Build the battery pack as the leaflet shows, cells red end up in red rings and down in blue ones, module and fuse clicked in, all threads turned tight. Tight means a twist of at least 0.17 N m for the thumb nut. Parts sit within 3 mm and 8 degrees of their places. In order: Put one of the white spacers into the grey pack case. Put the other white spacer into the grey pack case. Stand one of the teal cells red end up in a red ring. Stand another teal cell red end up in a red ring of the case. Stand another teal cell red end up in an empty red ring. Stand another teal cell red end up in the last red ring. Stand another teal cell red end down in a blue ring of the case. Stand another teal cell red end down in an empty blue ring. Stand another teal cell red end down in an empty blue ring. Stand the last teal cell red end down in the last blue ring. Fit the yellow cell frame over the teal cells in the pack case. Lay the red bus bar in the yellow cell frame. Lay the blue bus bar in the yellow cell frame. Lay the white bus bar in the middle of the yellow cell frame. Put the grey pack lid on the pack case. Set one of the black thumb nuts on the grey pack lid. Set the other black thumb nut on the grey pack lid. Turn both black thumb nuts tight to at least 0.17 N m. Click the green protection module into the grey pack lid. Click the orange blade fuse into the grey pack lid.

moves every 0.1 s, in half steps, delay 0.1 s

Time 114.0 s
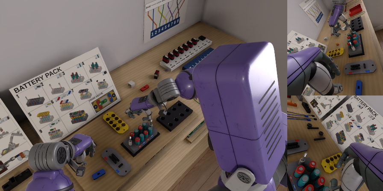C547 R498689391500600501401500517015t517526606i517569607m506544574r490540566e593646412 L456673337500600500470500405019t515470624i524437625m506436625r490460566e459664254

R466518516498462500500t500497500i501496500m500500501r500500499
R466518516500464500500t500501500i500496501m500500501r500500501e472504496
R466518516500462502500t500503501i500496501r500500501e472504496
R468518516500462502500t500504500
R468520514500462500500t500504500
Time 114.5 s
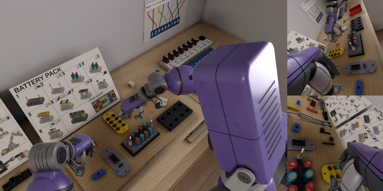C547 R490694395500600499401500483013t517527607i517565608m506544575r490540566e586648410 L456673337500600500470500405019t515470624i524437625m506436625r490460566e459664254

R466518516502462500500t500500499i500498499m500500499
R466518516502464500500t501502499i501495498m500500498r500500498
R468520516500464500500t500499500i500499500m500500499r500501500
R468518514500462500500t500502500i500498500r500500499
R466520514500462500500t500501501i500502501m500500501r500500501
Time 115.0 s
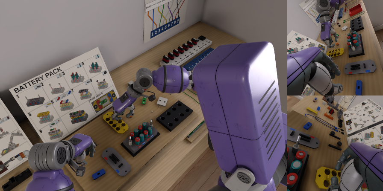C547 R482698398501600500411500455009t517528606i518563607m506543573r490541565e576651407 L456673337500600500470500405019t515470624i524437625m506436625r490460566e459664254

R466518514502464502500
R470516514502468502500
R480512510500476500500
R486508506500482500500
R492504504502490500500
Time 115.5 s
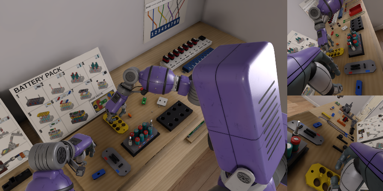C547 R474703401500600499428500431009t517530607i518564608m506543574r490540566e559653399 L456673337500600500470500405019t515470624i524437625m506436625r490460566e459664254

hold
hold
hold
R500514500
R500530500
R498542500
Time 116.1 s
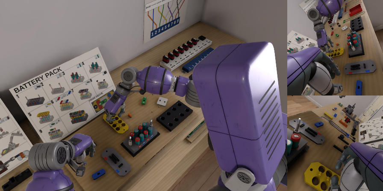C547 R474704402500600500429500430009t517530607i518564608m506543574r490540566e558654398 L456673337500600500470500405019t515470624i524437625m506436625r490460566e459664254

R498546500
R500536500
R502526502t500503500i500497500
R500512502t500505500i500495500
R500506500i500495500
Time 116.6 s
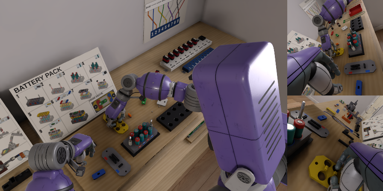C547 R474713402500600500429500430008t517530607i518564608m506543574r490540566e557658396 L456673337500600500470500405019t515470624i524437625m506436625r490460566e459664254

Ri500495500
R500502500i501495500
Rt501500498i501497498
Rt501504496i501495496m500500497r500500497
Rt501507495i501494495
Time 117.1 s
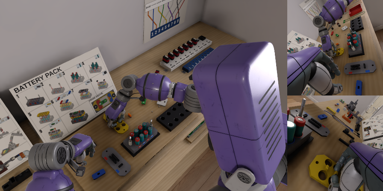C547 R474714402500600500429500430003t518533607i519558608m506543574r490540566e556659396 L456673337500600500470500405019t515470624i524437625m506436625r490460566e459664254

Rt500504498i500496498m500500497r500500497
Ri501496498m500500497r500500497
Rm500500497
Rt500505498i501493497m500500497r500500497
Rm500500497r500501497
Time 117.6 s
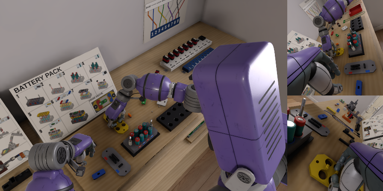C547 R474714402500600500429500430003t518534606i518559608m506544568r490540561e556659396 L456673337500600500470500405019t515470624i524437625m506436625r490460566e459664254

R500498500t500506497m500500497e502492502
R500488500500504500500m500500497r500501497
R502474500500512500500m500500497r500501498
R506464496500524500500m500501498
R510458492500532500500t501507496i502493496r500501499
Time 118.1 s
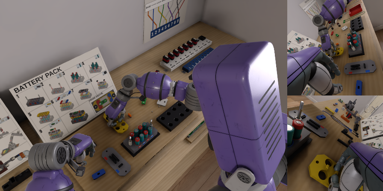C547 R474711401500600500426500432003t518533606i518558608m507544564r490542557e558657397 L456673337500600500470500405019t515470624i524437625m506436625r490460566e459664254

R514458488500538500500t501508496i502492496m500501499
R518458484498540500500t501509496i502491495
R522462482498540502500i501490494e554470530
R522464480498538502500t501509495e548468524
R524466480498538500500
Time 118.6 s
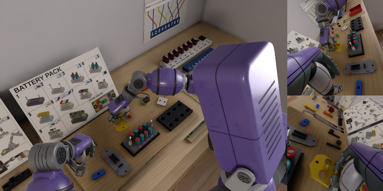C547 R478700398500600500407500463003t518533607i518558608m506545562r490543556e575650407 L456673337500600500470500405019t515470624i524437625m506436625r490460566e459664254

R524466478498540498500
R526468478500540498500
R526468476500540500500
R526468476500538500500
R526470478498538500500
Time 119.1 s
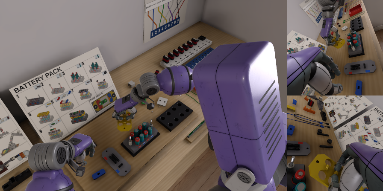C547 R484692393500600500400500494003t518533607i518558608m506545562r490543556e582645410 L456673337500600500470500405019t515470624i524437625m506436625r490460566e459664254

R526468478498540500500
R526470476500540498500
R526468476500540498500
R526470476500540500500
R528472476500540500500e490478498
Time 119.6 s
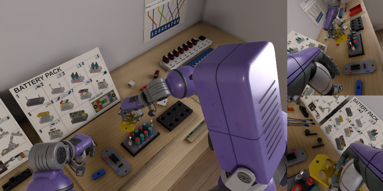C547 R492684386500600500405500532003t518533607i518558608m506545562r490543556e584639410 L456673337500600500470500405019t515470624i524437625m506436625r490460566e459664254

R530476474500538498500e488478498
R530490472498538498500e480484494
R528502474500536498500
R520520484500534498500
R510532490500532500500
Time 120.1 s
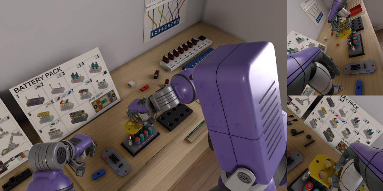C547 R499680381500600500420500560003t518533607i518558608m506545562r490543556e581636410 L456673337500600500470500405019t515470624i524437625m506436625r490460566e459664254

R502534496500520500500
R500528498
R500520500
R502516500
R500510500
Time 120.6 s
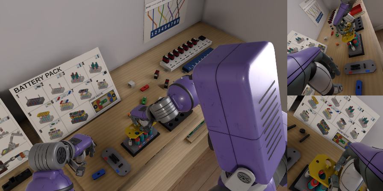C547 R500687379500600500430500571003t518533607i518558608m506545562r490543556e578640409 L456673337500600500470500405019t515470624i524437625m506436625r490460566e459664254

hold
hold
hold
R500502502502498500500
R500506502504494498500
R500508502504492498500
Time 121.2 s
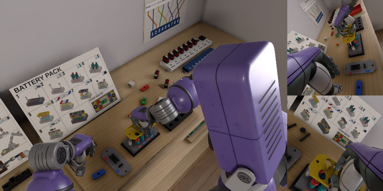C547 R500689380500600501429500570003t518533607i518558608m506545562r490543556e578641409 L456673337500600500470500405019t515470624i524437625m506436625r490460566e459664254

hold
hold
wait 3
R500502500
R500506500
R500508500
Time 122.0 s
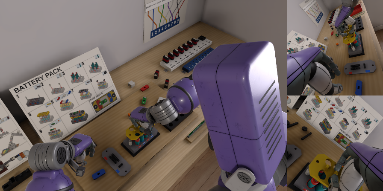C547 R500690380501600502427499568003t518533607i518558608m506545562r490543556e578641409 L456673337500600500470500405019t515470624i524437625m506436625r490460566e459664254

R500508500
R500510500
R500510500
R500510500e500500500
R500512500e500500500
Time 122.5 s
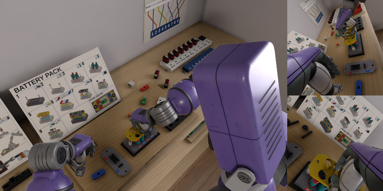C547 R500693380501600502427499568003t518533607i518558608m506545562r490543556e578643409 L456673337500600500470500405019t515470624i524437625m506436625r490460566e459664254

R500512500e500502500
R500512500
R500512500
R500512500
R500512500
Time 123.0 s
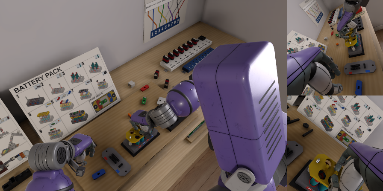C547 R500695380501600502427499568003t518533607i518558608m506545562r490543556e578643409 L456673337500600500470500405019t515470624i524437625m506436625r490460566e459664254

R500510498
R500508498t500505498i501495497
R500506500t499500500i500499500
Rt500499500i500501500
Rt500498500i500502500
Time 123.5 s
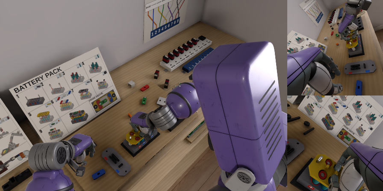C547 R500698380501600502427499568003t518533607i518558608m506545562r490543556e578645409 L456673337500600500470500405019t515470624i524437625m506436625r490460566e459664254

Rt500497500i499503500
Rt500497500i499504500
Ri499504500
R500494500i499504500
R500484500
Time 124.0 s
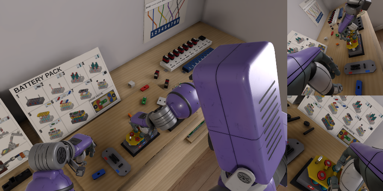C547 R500698380501600502427499568009t518529607i518562608m506545562r490543556e578645409 L456673337500600500470500405019t515470624i524437625m506436625r490460566e459664254

R500470500t500496500i499507500m500499504r500499504
R500458500t499491500i499510500m500499506r500498506
R500460500m500500506r500497507
R500470500m500500506r500499505
R500484500m500500505r500500504
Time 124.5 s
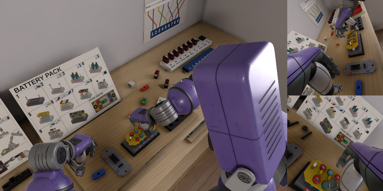C547 R500689380501600502427499568023t517521607i517574608m506544569r490540563e578641409 L456673337500600500470500405019t515470624i524437625m506436625r490460566e459664254

R500492500m500500504
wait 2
Rm500500501
Rt500499501i500501502
Rt500495508i498507510
Rt501485516i498519516
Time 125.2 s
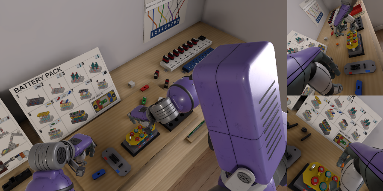C547 R500688380501600502427499568024t517520607i516575608m506544574r490541566e578640409 L456673337500600500470500405019t515470624i524437625m506436625r490460566e459664254

Rt500475515i499524513
Rt499475507i501518505
Ri501511499
Rt498493499
Rt499497499
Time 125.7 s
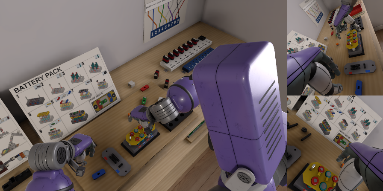C547 R500688380501600502427499568067t516491624i515603625m506544574r490541566e578640409 L456673337500600500470500405019t515470624i524437625m506436625r490460566e459664254

hold
Rt500499500
R500494502t500510502i500495502
R500482504t500517502i500489502e504482502
R500472520i500489501
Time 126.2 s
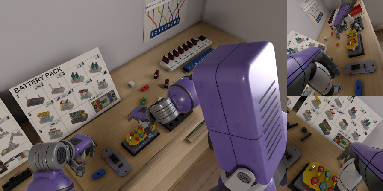C547 R500687380501600502427499568065t515494624i515603625m506544574r490541566e578639409 L456673337500600500470500405019t515470624i524437625m506436625r490460566e459664254

R504472546t500510500i500489500
R506484574500502500500t500510500i500489500
R506504594t500512500i500488500
R506520604498502500500t500511500i500488500
R508526606t500509500i500489500
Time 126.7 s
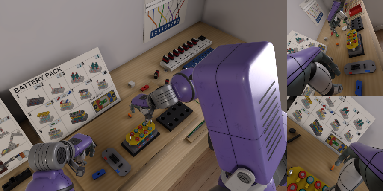C547 R501684396501600502427500569034t515514625i515583625m506544574r490541566e589639411 L456673337500600500470500405019t515470624i524437625m506436625r490460566e459664254

R508526606500502502500t500508500i500489500e540508504
R508526604500502502500t500502499i500496499m500500499
R508526608500504502500i500498500m500499500
R508526606t500500499i500499500
R506526604t500507499i501492499m500500499r500500499
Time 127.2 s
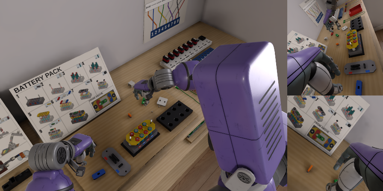C547 R503691424501600500429500570022t515521624i515572625m507543574r490541566e596642412 L456673337500600500470500405019t515470624i524437625m506436625r490460566e459664254

R506526606500502500500t500501500i500498500m500501500r500500501
R506526602t500501500i500498500r500500501
R506524596500502502500t500506499i500493499m500500499r500500499e484506498
R506520580t500500501i500499500m500500501r500499500
R504516562i500503501
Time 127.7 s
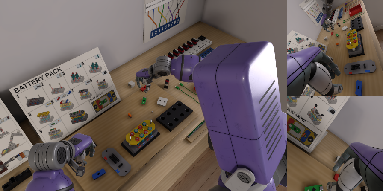C547 R504697448501600499430501571015t515525624i516566625m507544574r490541566e594644412 L456673337500600500470500405019t515470624i524437625m506436625r490460566e459664254

R502514542i499506501r500500501
R500506528
R500502516
R500500506500502500500
hold
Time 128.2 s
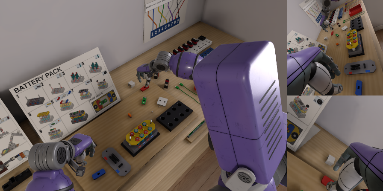C547 R504700459500600500430500571018t515524625i515570626m507544575r490540566e590646411 L456673337500600500470500405019t515470624i524437625m506436625r490460566e459664254

hold
hold
R498516502500502500500
R498530502500504500500
R498544500500504500500
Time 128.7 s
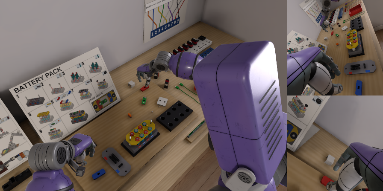C547 R504700459500600500431500572018t515524625i515570626m507544575r490540566e590646411 L456673337500600500470500405019t515470624i524437625m506436625r490460566e459664254

R498544500502504500500
R498536500
R500524500t500505500i500496500
R500514502t500507500i500494500
Rt500507500i500494500
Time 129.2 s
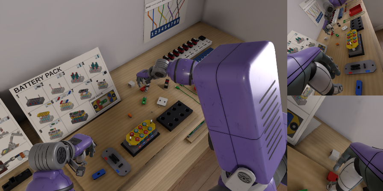C547 R504710459500600500433500574017t515525625i515569626m507544575r490540566e588650410 L456673337500600500470500405019t515470624i524437625m506436625r490460566e459664254

R500502500t500506500i501494500
Rt500506500i501494500
Rt500503499i500497499
Rt501508497i501492497m500500498r500500498
Rt501514495i502487495m500500497r500500497
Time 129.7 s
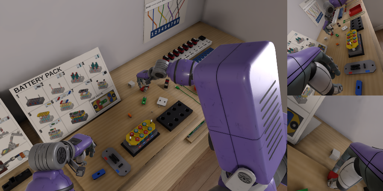C547 R504710459500600500433500574008t515530625i515563626m507544575r490540566e588651410 L456673337500600500470500405019t515470624i524437625m506436625r490460566e459664254

Rt501516495i502486496m500500497r500500497
Ri502487496m500500497r500500497
Rm500500497r500500497
Rm500500497r500500497
Rt502515496m500500497r500500497
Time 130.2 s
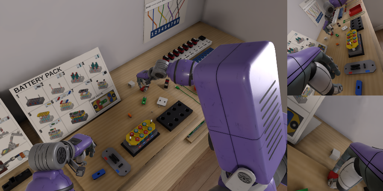C547 R504711459500600500433500574007t515531624i515562625m507544570r490540561e588651410 L456673337500600500470500405019t515470624i524437625m506436625r490460566e459664254

R500500500
R500488498498496500500m500500497r500501497
R500474492500488500500
R498460472500476500500m500500497
R496456450500468500500m500500497r500501499e532478506
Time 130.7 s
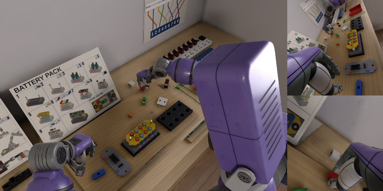C547 R504707458500600500429500570007t515531625i515562625m507544566r490541557e590649411 L456673337500600500470500405019t515470624i524437625m506436625r490460566e459664254

R494460434500462500500e532478506
R494470426498462500500e530484504
R494476424498462500500
R494480422498460500500
R492480422500460500500
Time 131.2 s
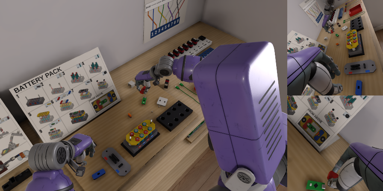C547 R503699443500600500411500546007t515531625i515562625m507544563r490542556e597646412 L456673337500600500470500405019t515470624i524437625m506436625r490460566e459664254

R494480422500460500500
R494480420498460500500
R494480424498462500500
R492482424498462500500
R494482424498462500500e494492500
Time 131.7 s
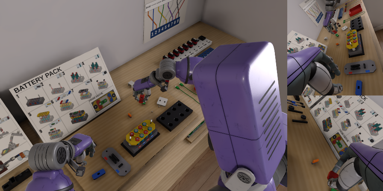C547 R502694421500600501400500509007t515531625i515562625m507544563r490542556e600645412 L456673337500600500470500405019t515470624i524437625m506436625r490460566e459664254

R494480422498460500500e494492500
R494478424500460500500e488494500
R494482422500462498500e482498500
R492480424498462500500e478494500
R494482424498462500500
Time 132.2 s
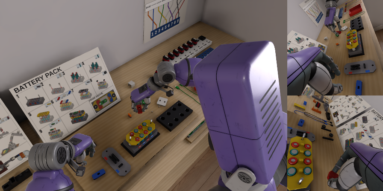C547 R500689402500600501403500478007t515531625i515562625m507544563r490542556e597643412 L456673337500600500470500405019t515470624i524437625m506436625r490460566e459664254

R494482424500462500500
R494482422500462500500
R494484424498462500500
R494494428498464498500
R494506432500466498500
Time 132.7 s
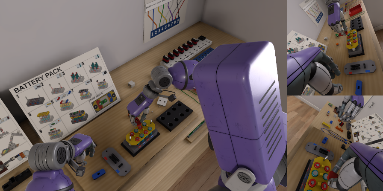C547 R499684380500600500418500443007t515531625i515562625m507544563r490542556e588643411 L456673337500600500470500405019t515470624i524437625m506436625r490460566e459664254

R496518454500474500500
R498526476498482500500
R500526494
R500520500
R500510500500500500500
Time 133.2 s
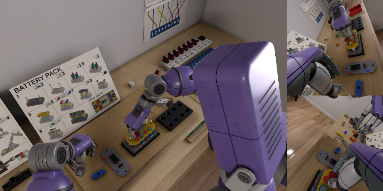C547 R498689372500600500429500430007t515531625i515562625m507544563r490542556e584646410 L456673337500600500470500405019t515470624i524437625m506436625r490460566e459664254

hold
hold
hold
R500502500500498502500e504492502
R500506500502498504500e506496502
R500508500502498504500
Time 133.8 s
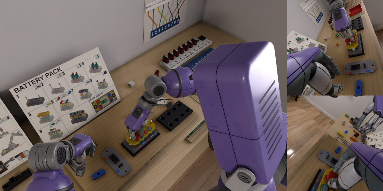C547 R498690372500600500429500429007t515531625i515562625m507544563r490542556e584647410 L456673337500600500470500405019t515470624i524437625m506436625r490460566e459664254

R500510500
R500508500
R500508500
R500508500
hold
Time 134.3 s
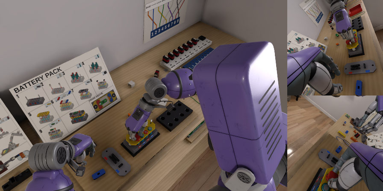C547 R498692372498600500430499429007t515531625i515562625m507544563r490542556e585648410 L456673337500600500470500405019t515470624i524437625m506436625r490460566e459664254

R500504500t501508498i501493498
Rt500501500i500499500
Rt500499500i500501500
Rt500498500i500501500
Rt500498500i500502500
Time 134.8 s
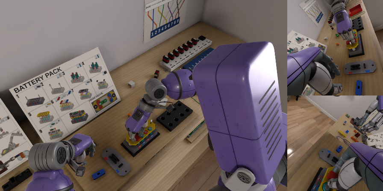C547 R498693372498600500430499429009t515530625i515564626m507544563r490542556e585648410 L456673337500600500470500405019t515470624i524437625m506436625r490460566e459664254

Rt500497500i500502500
Rt500496500i500503500
Ri500502500
hold
Lt500501501i500497501m500501500
Rt500501500 Lt500510502i499487503m500507496
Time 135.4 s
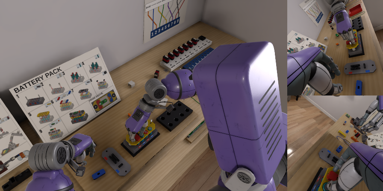C547 R498693372498600500430499429015t515525625i515567626m507544563r490542556e585648410 L456673337500600500470500405019t515470624i524437625m506436625r490460566e459664254

Lt499524502i496473502m499518477
Lt500535499i493466498m500519461
Lt500531497i493472496m500511459
R500502500
Lm501501492
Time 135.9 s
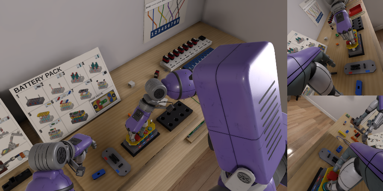C547 R498693372498600500430499429015t515526625i515567626m507544563r490542556e585648410 L456673337500600500470500405066t515508624i517396625m506457581r490460566e459664254

Li499499499m500500496
Rt501499500
Lm500499498
hold
hold
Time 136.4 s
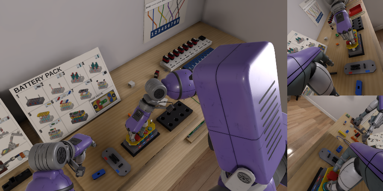C547 R498693372498600501430499429015t515526625i515567626m507544563r490542556e585648410 L456673337500600500470500405069t515512623i515399625m506456574r490460566e459664254

R500498500 L500502500500498500500t500497501i499500500
R500488500 L502508502500492500500t500490501i499505500
R504472504500504500500m500500501r500500501 L506518504500482500500t500485501i500510500
R520458522500510500500t499500500m500499505r500499505 L510526504500472500500t500487500i500511500
R538454544500514500500m500500506r500499505 L510532504500466500500t500489500i500511500
R556462562500516500500t499501500m499500506r500499506 L512536506500462500500t500488500i500511500
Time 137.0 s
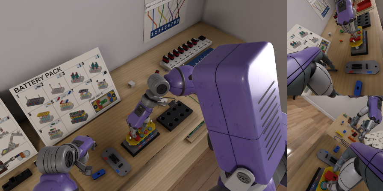C547 R502686376498600501426499433015t515526625i515567626m507544567r490541560e590645411 L457678338500600500488500401045t515495624i515412626m506456574r490460566e460666251

R566470576500520498500r500499505e586480506 L514540508500462500500t500487500i500511500
R572478580498520498500e588482500 L512538508500462500500t500489500i500511500
R572480582498520498500m500500502r500500502 L512538506500462500500t500491500i500511500
R572484580500520498500m500500502r500500501 L512536506500462500500t500493500i500506500
R572486580500520498500m500500502 L512540506500462500500t500498500i500504500
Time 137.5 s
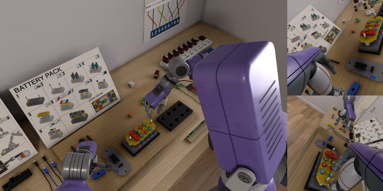C547 R520680397499600500415499447014t515526625i515568626m506544572r490540565e612641411 L461688340500600500523500403021t515478625i515429626m506457574r490460566e463671248

R572484582500520498500m500500502 L510538508500462500500t500501500
R572482580500520498500m500500502 L512536508500464500500t501496499i501507499m500500499r500500499
R572482580500520498500 L510532506500466502500t500498500i500501500m500499500r500500501
R568484578500520500500e550490482 L510528504500470502500m500500501r500500501
R558486568500516500500e536488486 L508522504500476500500m500500501
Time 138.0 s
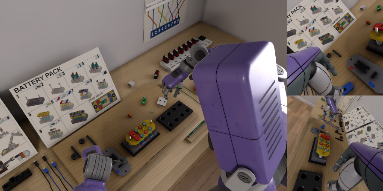C547 R538675418499600500407500463014t515526625i515568626m506543574r490540566e628640407 L463697341500600500552500414017t515476624i515431626m506456574r490460566e466677251

R550488556500514498500 L506516504500484500500
R534492538500510498500 L502508502500492500500
R520496524500506500500 L500504500
R510498510
hold
